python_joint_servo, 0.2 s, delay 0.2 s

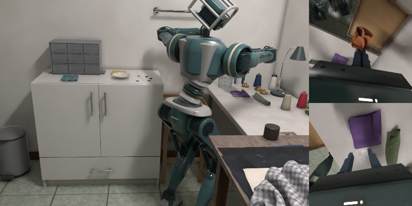R joints 90 1 -100 66 94 -82 13, 507 41 868, 0 -1 -100, 79 -62 1, 43. L joints 111 67 -97 124 -76 96 34, 359 270 999, 0 1 -100, 39 92 1, 3. Torso joints 347. Base. Camera -1255 -1013 1416, 63 69 -35, 75 -66 4
right.servo_j([1.577, 0.022, -1.740, 1.154, 1.638, -1.427, 0.221])
right.gripper.move(0.043)
left.servo_j([1.944, 1.174, -1.690, 2.161, -1.330, 1.682, 0.589])
left.gripper.move(0.003)
torso.move(0.347)
base.move(0.000, 0.000, 0.000)

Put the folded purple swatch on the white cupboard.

right.servo_j([1.522, -0.078, -1.762, 1.004, 1.599, -1.400, 0.195])
left.gripper.move(0.002)
